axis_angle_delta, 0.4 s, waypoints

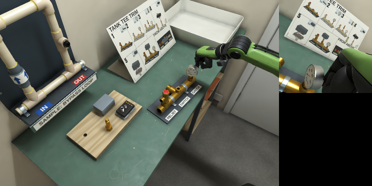R 604 -345 123, 11 -5 -99, 89 -43 12, 0, tips 21 44 80, 16 52 126, 6 43 74, -10 40 66. Base. Camera 550 398 773, 28 -58 -77, -91 -42 -1

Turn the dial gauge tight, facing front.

position: 0.6 3.5 -0.1; rotation: 0.00 0.00 1.00 4.5; thumb: 0.1 0.0 0.1; index: 0.0 -0.5 -0.2; middle: 0.0 0.0 0.0; ring: 0.0 0.0 0.0
base: 0.0 0.0 0.0
